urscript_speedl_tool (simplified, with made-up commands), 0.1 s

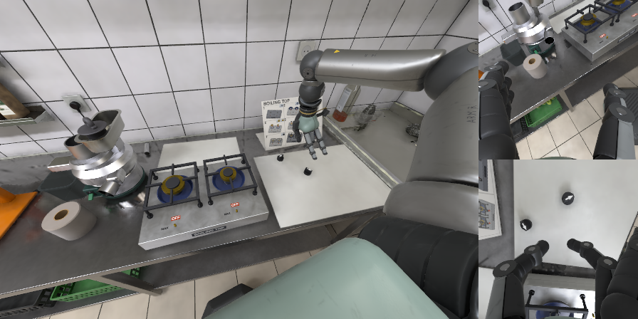R 274 435 540, 17 98 6, 42 -1 -91, 25, tips 0 -22 145, 23 101 131, 0 20 147, -23 98 133. L -528 312 -65, 13 51 85, 90 30 -32, 126, tips 0 76 145, 23 -74 147, 0 -74 147, -23 -74 147. Base. Head -24 45. Camera 1472, 0 71 71, 100 0 0

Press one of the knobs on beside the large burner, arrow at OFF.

right: speedl(in_tool([0.017, 0.011, 0.037, -0.07, -0.01, 0.36]), a=5)
right: rq_move(206)
right: set_thumb([0.000, 0.000, 0.000])
right: set_index([0.000, 0.000, 0.000])
right: set_middle([0.000, 0.000, 0.000])
right: set_ring([0.000, 0.000, 0.000])
left: speedl(in_tool([0.005, 0.003, 0.003, 0.00, 0.00, 0.00]), a=5)
left: rq_move(0)
left: set_thumb([0.000, 0.000, 0.000])
left: set_index([0.000, 0.000, 0.000])
left: set_middle([0.000, 0.000, 0.000])
left: set_ring([0.000, 0.000, 0.000])
set_base([0.000, 0.000, 0.00])
set_head([0.00, 0.00])
